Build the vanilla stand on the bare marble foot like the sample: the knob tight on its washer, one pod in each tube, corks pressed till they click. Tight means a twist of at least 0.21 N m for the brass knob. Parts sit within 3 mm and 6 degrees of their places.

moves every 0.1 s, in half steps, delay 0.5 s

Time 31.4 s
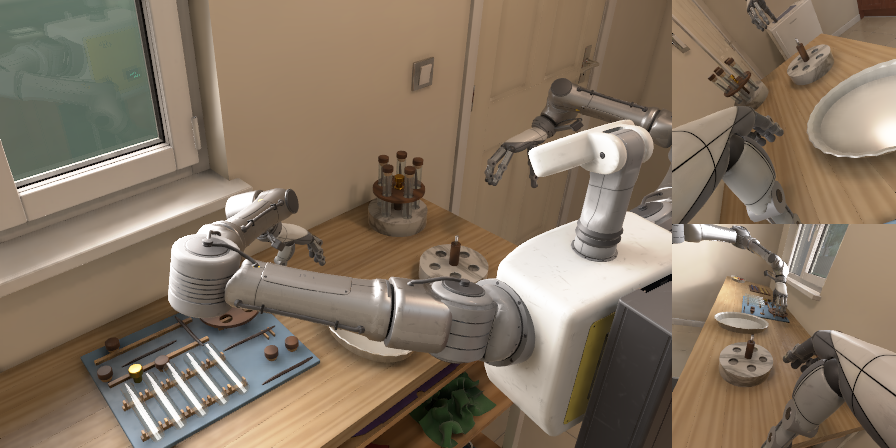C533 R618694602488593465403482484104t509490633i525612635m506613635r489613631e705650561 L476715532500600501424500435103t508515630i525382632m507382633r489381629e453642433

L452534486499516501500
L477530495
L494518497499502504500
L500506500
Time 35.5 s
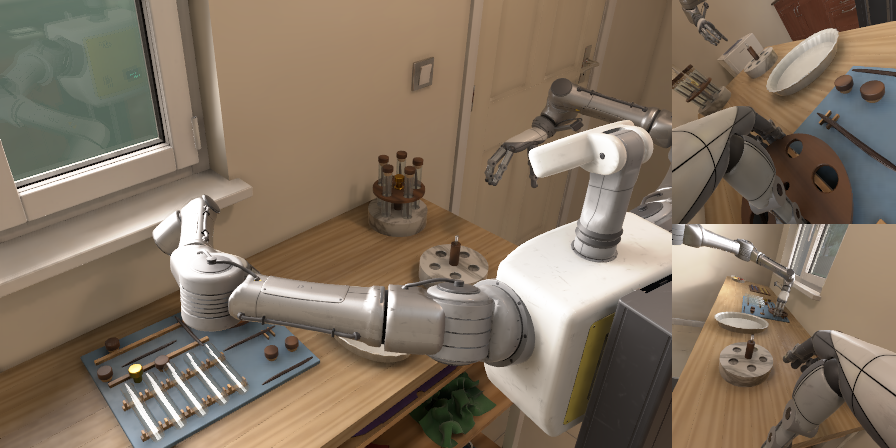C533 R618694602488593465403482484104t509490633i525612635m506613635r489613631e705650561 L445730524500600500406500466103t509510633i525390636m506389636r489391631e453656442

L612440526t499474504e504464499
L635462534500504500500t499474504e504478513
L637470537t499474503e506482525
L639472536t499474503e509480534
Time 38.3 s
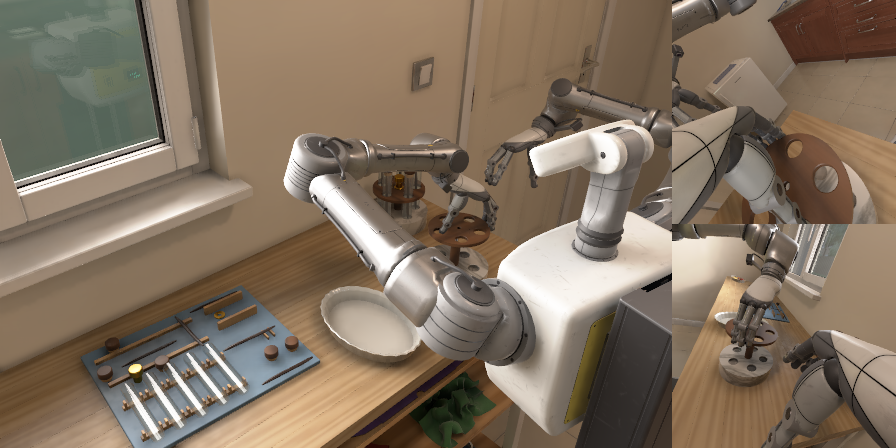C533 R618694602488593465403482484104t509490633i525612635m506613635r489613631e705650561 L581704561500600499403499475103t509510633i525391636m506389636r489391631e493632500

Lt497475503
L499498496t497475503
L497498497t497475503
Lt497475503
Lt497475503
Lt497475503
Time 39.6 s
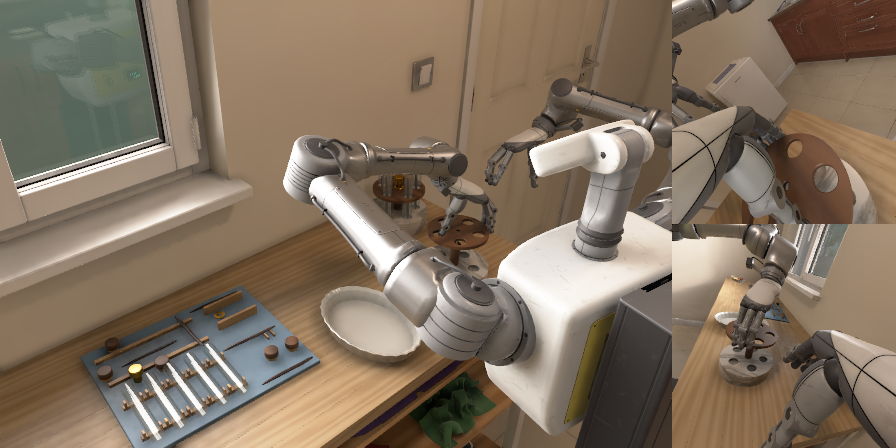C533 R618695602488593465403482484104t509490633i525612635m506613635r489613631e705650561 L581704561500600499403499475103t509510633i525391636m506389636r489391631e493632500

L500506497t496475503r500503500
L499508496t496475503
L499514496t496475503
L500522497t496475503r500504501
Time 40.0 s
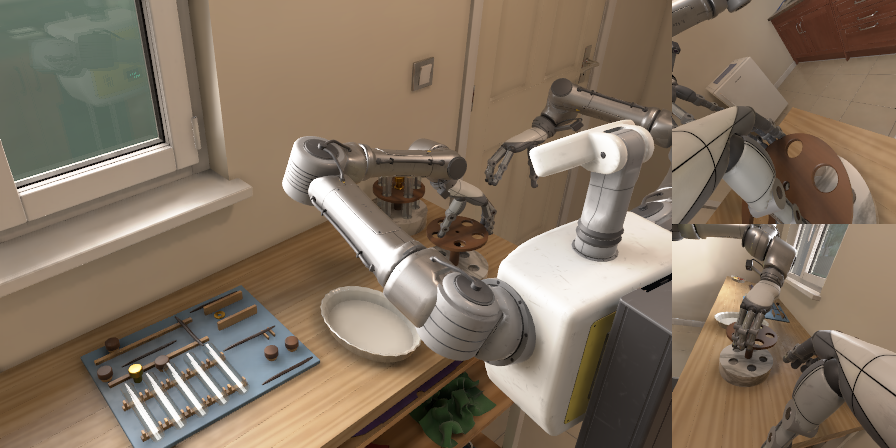C533 R618694602488593465403482484104t509490633i525612635m506613635r489613631e705650561 L581706561500600500403500475103t509510633i525391636m506389636r489391632e493633500

L500522497t496475503m501509500
L500516497t496475503
L500508497t496475503
Lt496475504m500509501
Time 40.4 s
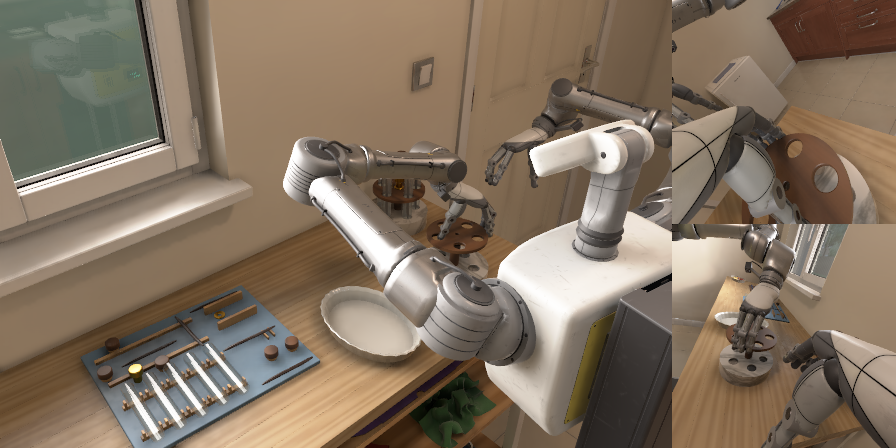C533 R619695602488593465403482484104t509490633i525612635m506613635r489613631e705650561 L581708561499600501403499475103t509510633i525391636m506389636r489391631e493634500

Lt496475504
Lt496475504
Lt496475503i500511502
L499500496t498487502i500505501m500504500r500502500
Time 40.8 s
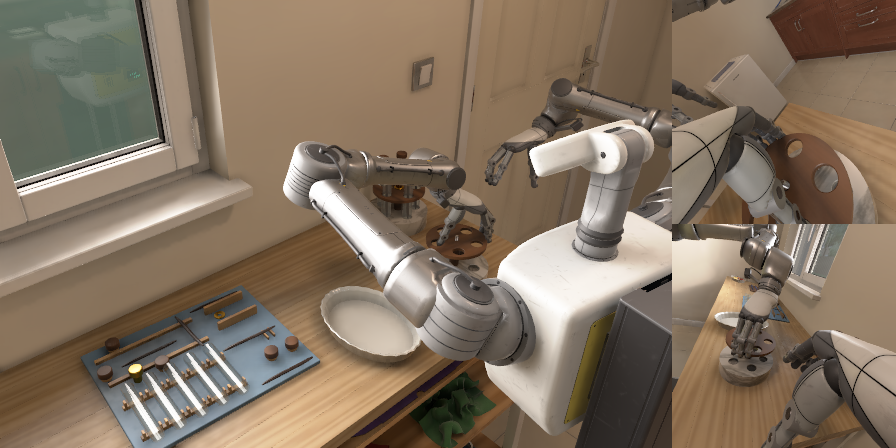C533 R618695602488593465403482484104t509490633i525612635m506613635r489613631e705650561 L581712561499600501403499475103t509510633i525391636m507389635r489391632e493636501

Lt500501500i499500500m500501500r500501500
Li500499500m500499500r500499500
hold
Lt500499500i500499500m500499500r500499500
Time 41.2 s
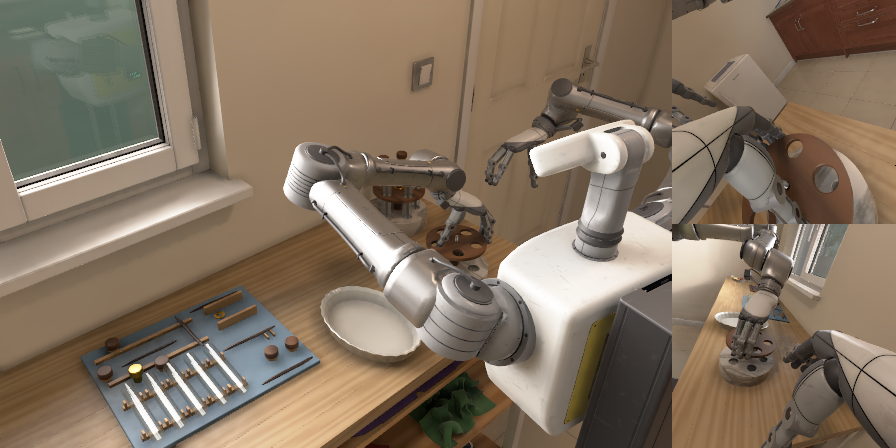C533 R619694602488593465403482484104t509490633i525612635m506613635r489613631e705650561 L581712561499600501403499475103t509510633i525391636m507389635r489392632e493636501

Lt500501499m500499499r500498500
Lt500505497i499495498m500495497r500495499
Lt499506496i499492496m500494497r500492497
Lt500503498i500494497m500496498
Lr500496498
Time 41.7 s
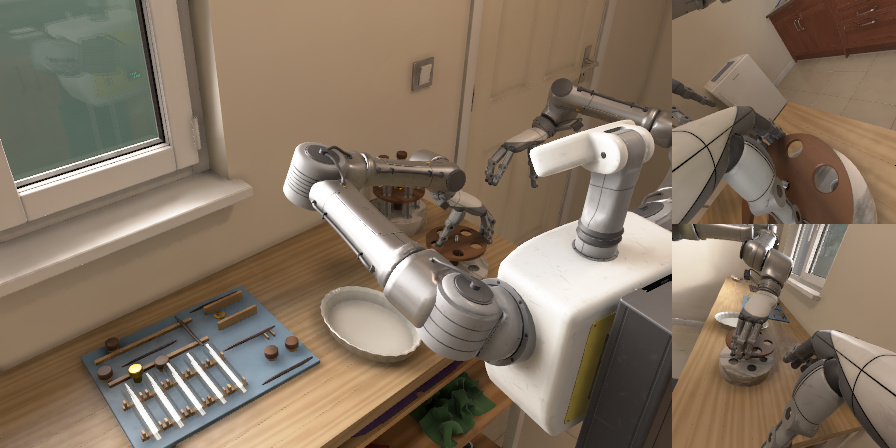C533 R618694602488593465403482484104t509490633i525612635m506613635r489613631e705650561 L581712561499600501403499475103t509512632i526389635m507387635r489390631e493636501

L500490497t500499501
L500476497
L500466497e503482497
L500462497
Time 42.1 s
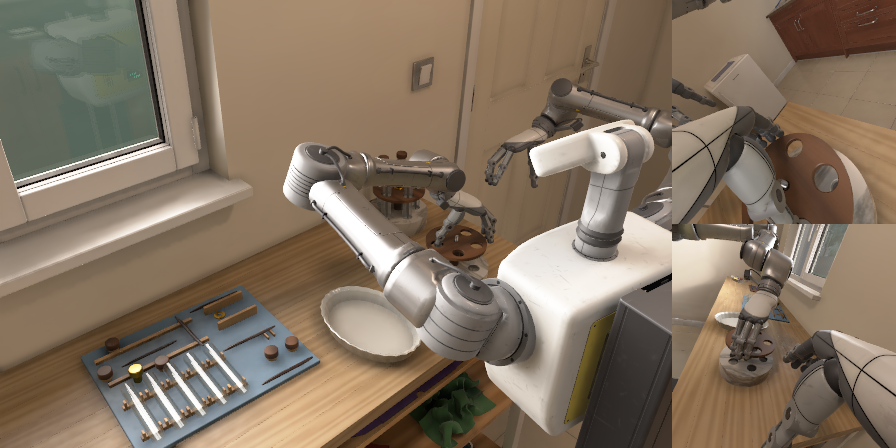C533 R618695602488593465403482484104t509490633i525612635m506613635r489613631e705650561 L580712561499600501403499475103t508517629i525382632m507382632r489382629e493636501

L500468497
hold
hold
hold
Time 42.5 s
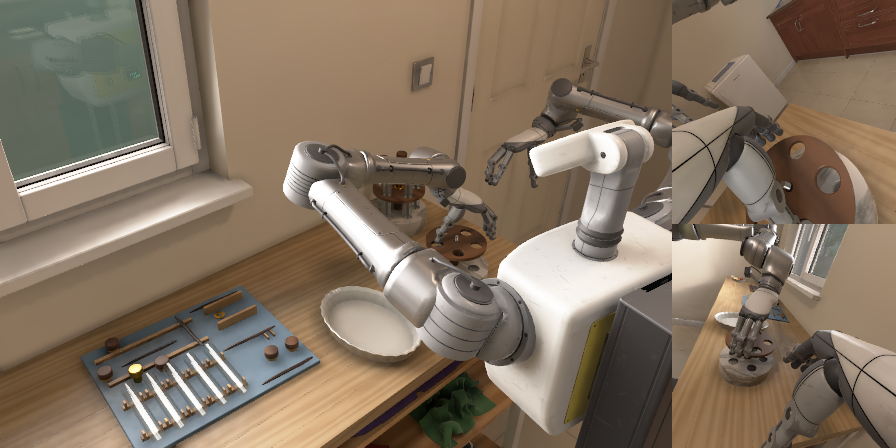C533 R618695602488593465403482484104t509490633i525612635m506613635r489613631e705650561 L581709561499600501403499475103t508516630i525382632m507382632r489381628e493634500

L500498497i499501500m500501500
Lt500499501i497502501m499516500r499509502
Lt500497502i494504502m498549488r498543497
L499498496t501495502i493505502m499563464r499566474
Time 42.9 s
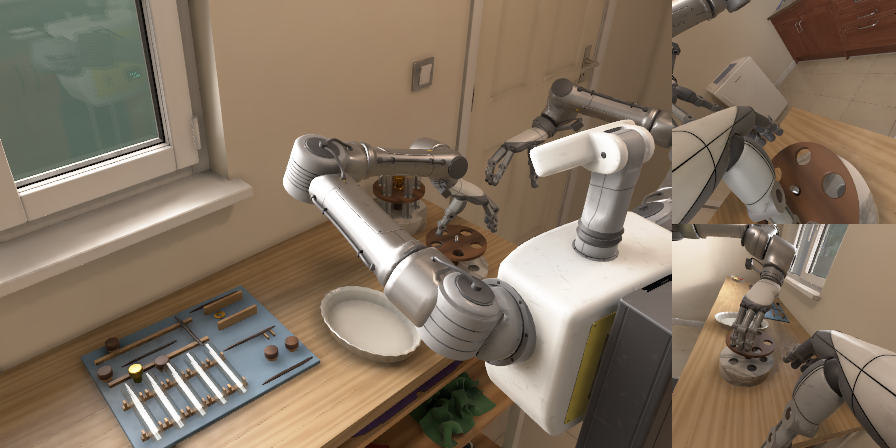C533 R618695602488593465403482484104t509490633i525612635m506613635r489613631e705650561 L581705561499600501403499475103t508516630i525382632m507382632r489381628e493632500

Lt501495502m501550451r501561448
Lr505531448
hold
L500498497m500501494r500500490
Lr500500497
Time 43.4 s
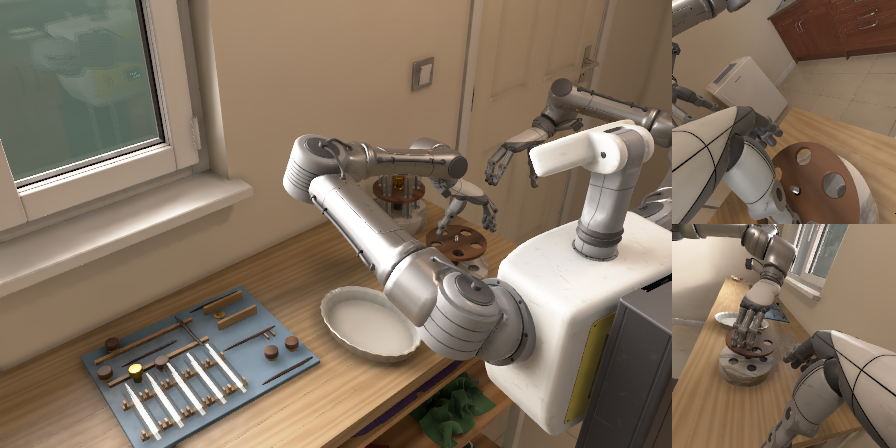C533 R619694602488593465403482484104t509490633i525612635m506613635r489613631e705650561 L581705561499600501403499475097t508515631i521384633m505417627r487411629e493632500

Lt500498501i499502501
L496488496t501493501i499509502
L489474494t501490501i499512501
L457468486500496500500t502489500i500513500
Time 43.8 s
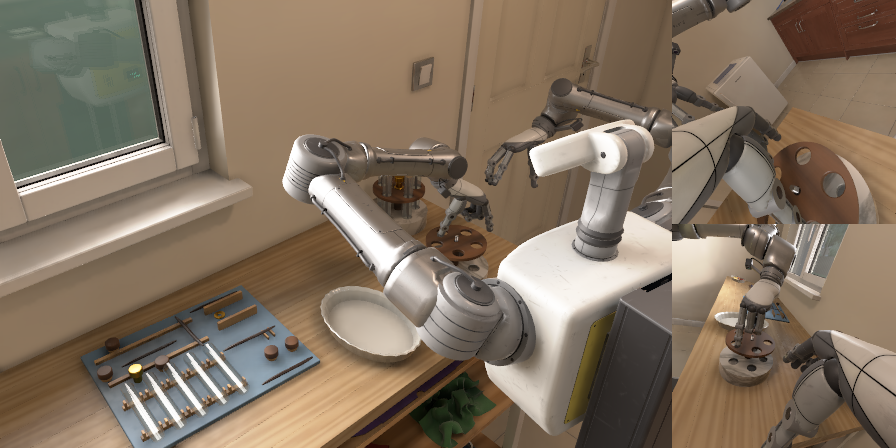C533 R618694602488593465403482484104t509490633i525612635m506613635r489613631e705650561 L581705561499600501403499475073t509510633i517387634m506453582r490457572e493632500

L416476474500492500500t502490500i500510499e444488448
L382492465503488500500t502490497i500510495e425496428
L371506463503486500500t502490494i500510492e422504420
L368516463501486501500t502490491i500510490e426512416
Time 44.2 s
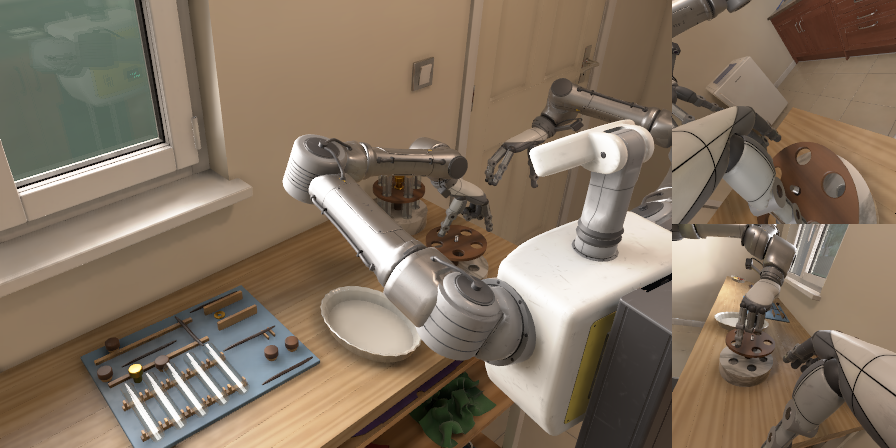C533 R619695602488593465403482484104t509490633i525612635m506613635r489613631e705650561 L580704561499600501403499475066t509505634i516393636m506453580r490457571e492631499

L368518463500486503500t502491491i500509493e433516414
L370520461500488503500t502490494i501509496e439520414
L368518463501488501500t502491497i501504499e446518413
L368520463501486501500i500503500e454518415
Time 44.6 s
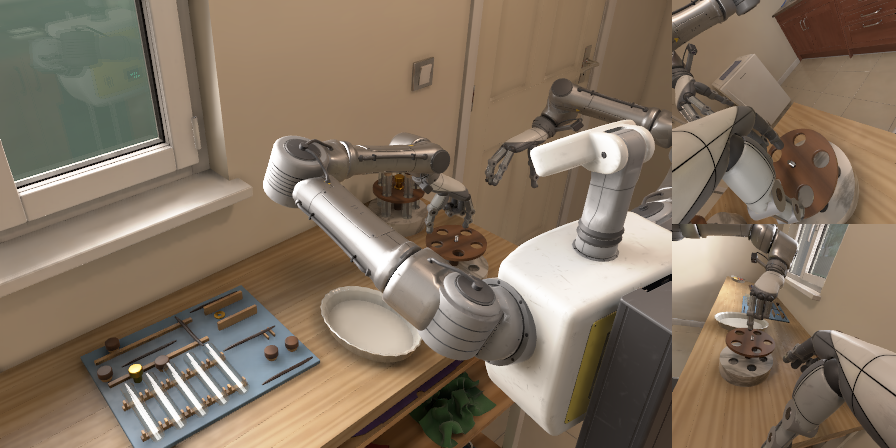C533 R618694602488593465403482484104t509490633i525612635m506613635r489613631e705650561 L562700556499600502405500469044t512492633i516409632m506453580r490457571e478629485

L367520461503486503500t498505504i500502500e460522415
L368518463503486503500t499501503i501507498m500500498r500499498e467520420
L368518463501486501500t499504499i500502500m501500500r500499500e473520422
L368518463500486503500t501499497m500500501r500500501e480516432
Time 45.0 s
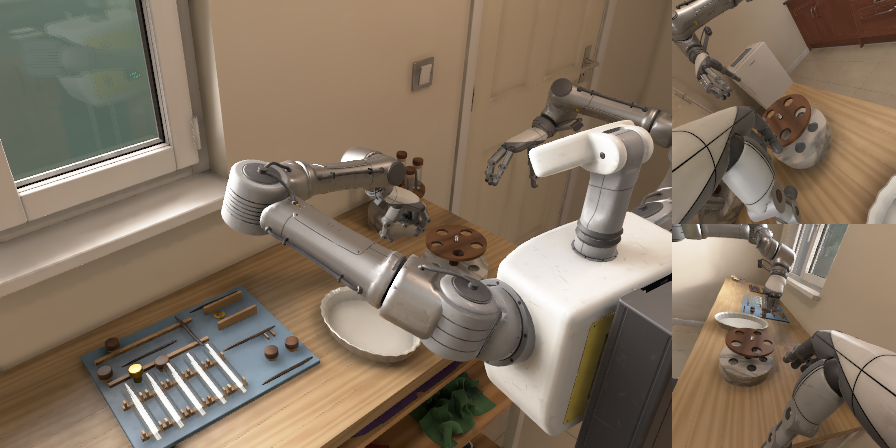C533 R619694602488593465403482484104t509490633i525612635m506613635r489613631e705650561 L535704549498600503408500460025t515479623i517421624m506453580r490457571e465632466

L368518463500488503500t500499497e484516439
L370518464501488501500t501497499e488514446
L370518464503486503500i500502499
L370518464503486503500t500492499i501507498m500500498r500500498
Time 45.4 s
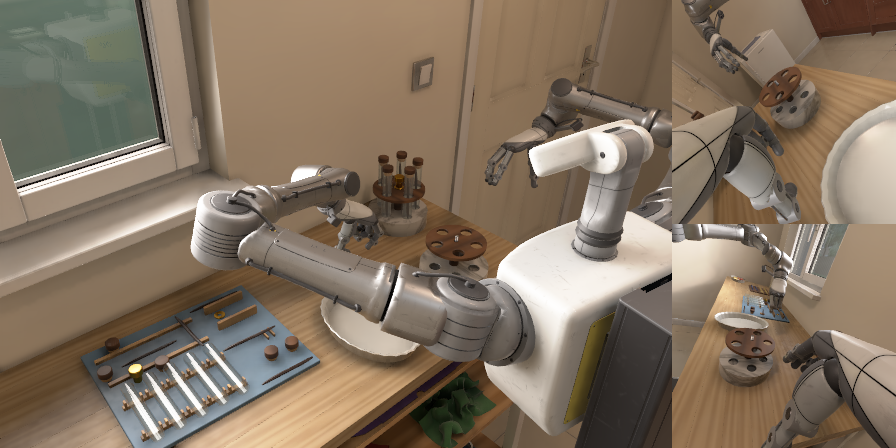C533 R618694602488593465403482484104t509490633i525612635m506613635r489613631e705650561 L508708542497600505413500451023t515479625i518426623m506453579r490456570e457636448

L368518463501486501500t500499500i500499500m501500500r499500500
L370520464501486501500t500498500i500500501e496520479
L372520464501488504500i500496501m500500501r500500501e497516489
L384522467501488504500i500498500e496520499
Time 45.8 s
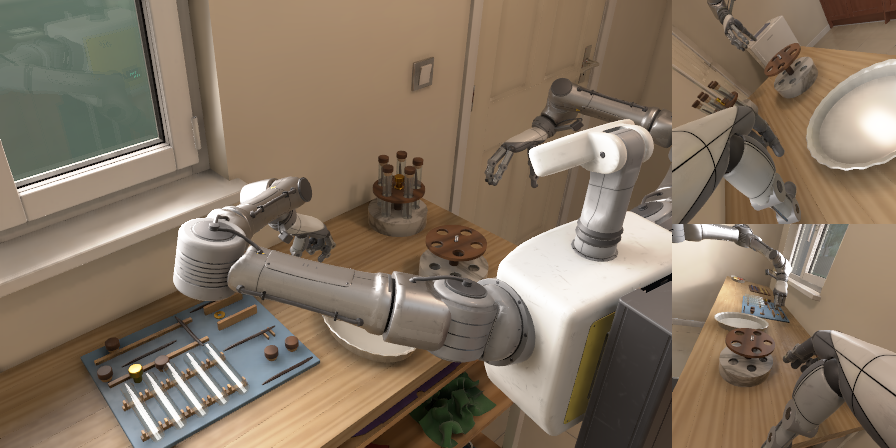C533 R618695602488593465403482484104t509490633i525612635m506613635r489613631e705650561 L478713534496600506418500442021t515477622i517425624m506453580r490457572e454639435

L399528471501490501500e496526507
L428538479501492501500
L459548488
L483544494500498503500
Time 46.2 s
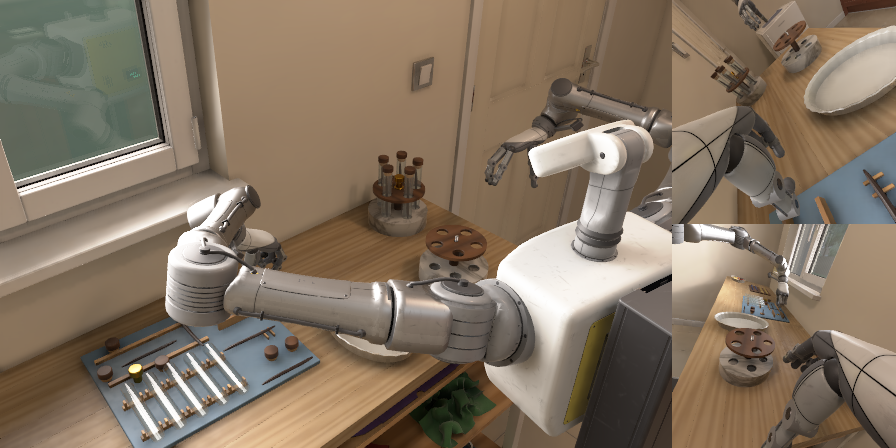C533 R618694601488593465403482484104t509490633i525612635m506613635r489613631e705650561 L454717528495600507424501435018t516474622i517426624m507453580r489457571e453643428

L497532497
L501518499
hold
hold
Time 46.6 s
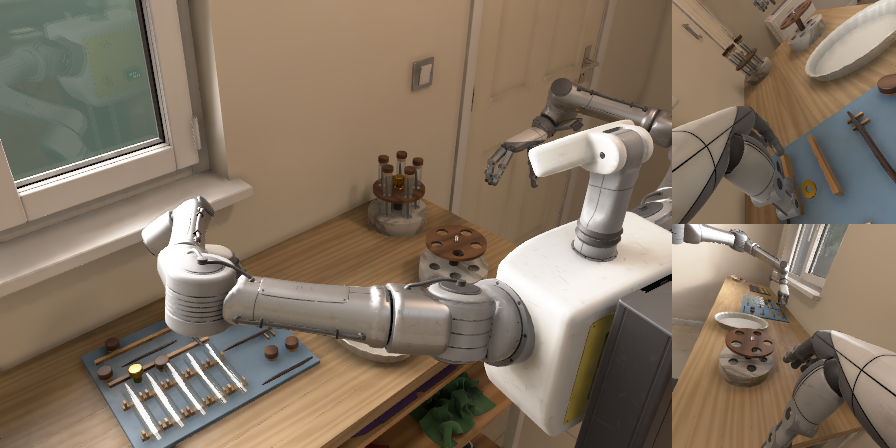C533 R618694601488593465403482484104t509490633i525612635m506613635r489613631e705650561 L435724523494600508428501431018t516474622i518424623m507453580r489457571e452648429

hold
hold
hold
L504498499
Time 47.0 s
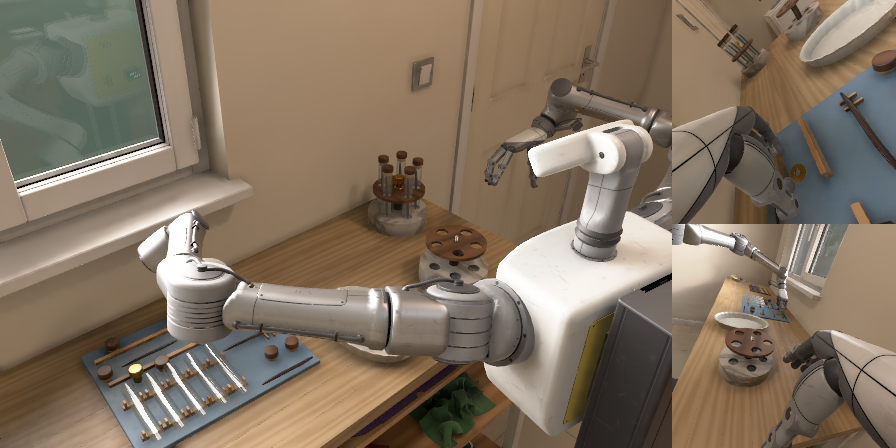C533 R618694601488593465403482484104t509490633i525612635m506613635r489613631e705650561 L434730522493599508428500431018t516474622i518424623m507453580r489457571e452651429

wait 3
L501504499
L501512499
L501524499
L500532500
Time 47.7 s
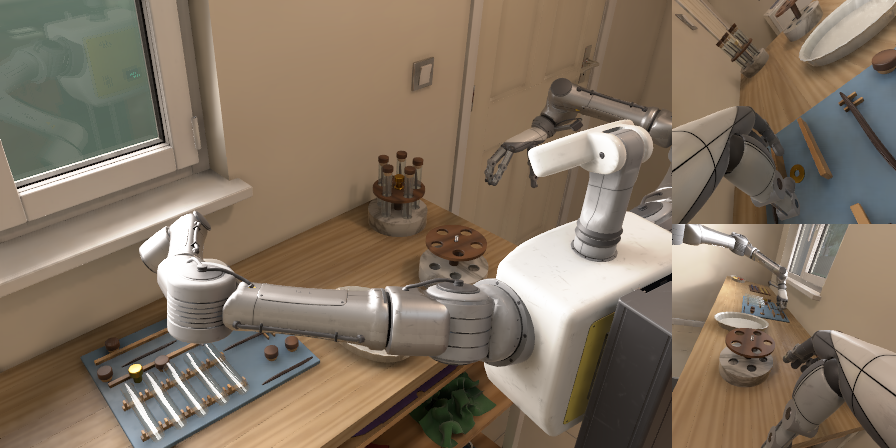C533 R618694601488593465403482484104t509490633i525612635m506613635r489613631e705650561 L434730522493599508428500431018t516474622i518424623m507453580r489457571e452650429

L500530500
L501520499
hold
hold
hold
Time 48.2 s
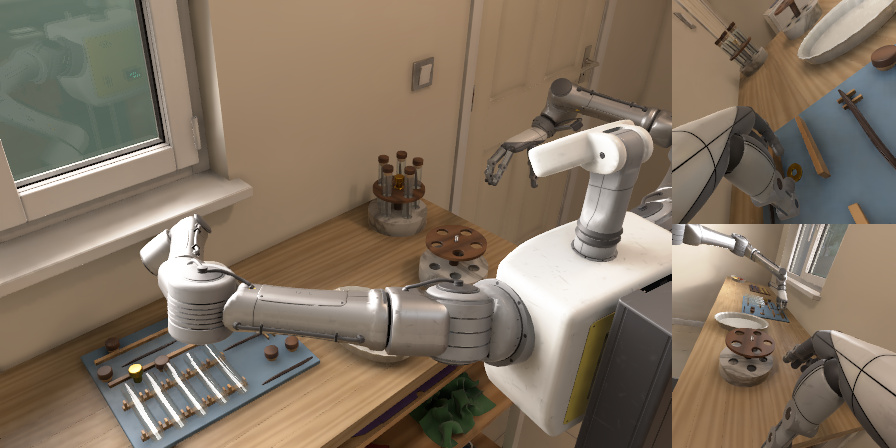C533 R618694602488593465403482484104t509490633i525612635m506613635r489613631e705650561 L434734522493599507428500430018t516474622i518424623m507453580r489457571e452653430

hold
Lt500497500i500503500
Lt501495500i500504500
hold
